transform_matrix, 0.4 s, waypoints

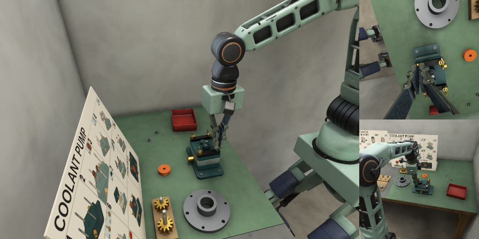R 462 -43 111, 0 0 -100, 100 5 0, 2. Base. Camera 687 426 522, -19 -82 -54, -97 23 -2
matrix: -0.045 0.999 -0.003 0.462 0.999 0.045 -0.004 -0.043 -0.003 -0.003 -1.000 0.111; gripper: 0.002
base: 0.000 0.000 0.000

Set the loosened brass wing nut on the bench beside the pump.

matrix: -0.747 0.665 -0.003 0.462 0.665 0.747 0.000 -0.043 0.002 -0.002 -1.000 0.114; gripper: 0.000
